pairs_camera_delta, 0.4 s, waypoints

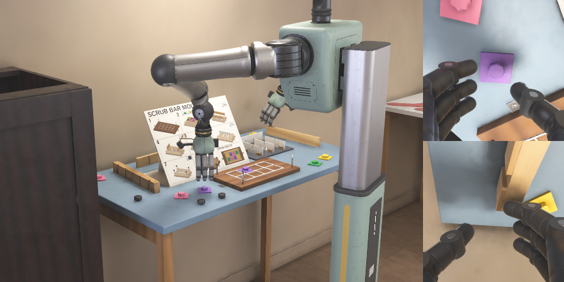R 280 -103 2917, -36 83 43, -53 20 -83, 41, tips 0 -30 145, 23 19 147, 0 29 146, -23 29 146. L -27 119 2174, 1 96 29, -10 -29 95, 35, tips 0 27 145, 23 -25 147, 0 -25 147, -23 -26 147. Base. Camera 1638, -1 -96 -28

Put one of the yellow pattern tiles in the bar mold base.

R: position x=-50 y=+37 z=-22 rotation rx=-2.9 ry=-14.3 rz=-22.8 grip=-1 thumb thumb_x=+0 thumb_y=-1 thumb_z=+0 index index_x=+0 index_y=+7 index_z=+1 middle middle_x=+0 middle_y=+0 middle_z=+1 ring ring_x=+0 ring_y=+0 ring_z=+1 | L: position x=+1 y=-1 z=+3 rotation rx=-0.2 ry=+0.0 rz=+0.0 grip=+1 thumb thumb_x=+0 thumb_y=+0 thumb_z=+0 index index_x=+0 index_y=+0 index_z=+0 middle middle_x=+0 middle_y=+0 middle_z=+0 ring ring_x=+0 ring_y=+0 ring_z=+0 | base forward=+0 left=+0 turn_left=-0.1
